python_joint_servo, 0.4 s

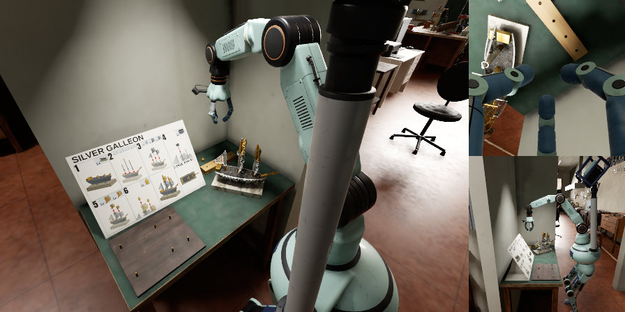R joints 10 26 79 1 68 59, 540 -91 264, -1 0 -100, 35 -94 0, 31, tips 0 -23 147, 20 12 147, -20 12 146. Torso joints 285. Base. Camera -121 446 705, 58 -56 -60, -67 -74 5
arm.servo_j([0.169, 0.461, 1.375, 0.022, 1.190, 1.037])
arm.gripper.move(0.031)
arm.move_thumb(0.000, -0.023, 0.147)
arm.move_index(0.020, 0.012, 0.147)
arm.move_middle(-0.020, 0.012, 0.146)
torso.move(0.285)
base.move(0.000, 0.000, 0.000)

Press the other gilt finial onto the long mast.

arm.servo_j([0.129, 0.674, 1.225, 0.017, 1.118, 1.069])
arm.move_thumb(0.000, -0.024, 0.147)
arm.move_index(0.020, 0.012, 0.146)
